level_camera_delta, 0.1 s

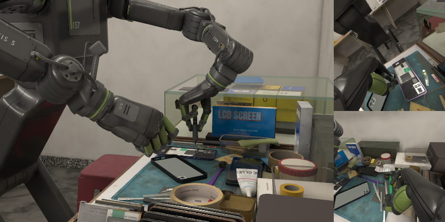R -30 214 699, 20 76 62, 95 0 -30, 16, tips 17 25 107, 17 69 108, 6 44 74, -10 40 66, -21 39 59. L 72 254 979, 0 100 8, 96 3 -27, 2, tips 17 -34 124, 16 -56 126, 6 -45 62, -10 -44 55, -20 -38 54. Base. Camera 349, 0 21 98, 100 1 0

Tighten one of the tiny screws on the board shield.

R500500501500500500501t500499500i500501500m500500499l500500500 L501501500500457500498t501482494i504519492m500500500r500500500l501500500 B500500500
